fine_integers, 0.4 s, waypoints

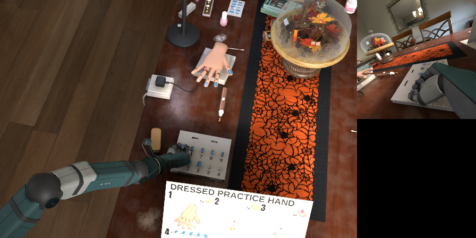R 497 -666 26, 83 -27 -48, -33 -94 -3, 2, tips 15 34 124, 16 59 125, 7 44 73. Base. Camera -504 -508 1615, 57 -8 -81, -10 -99 2
49743,-66572,2584,25480,-4572,15149,187,1537,3436,12422,1572,5860,12541,658,4387,7301,0,0,0

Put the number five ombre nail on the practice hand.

49731,-66496,3253,25460,-4590,15136,23,1538,3626,12377,1570,5771,12475,655,4385,7288,-3,0,1
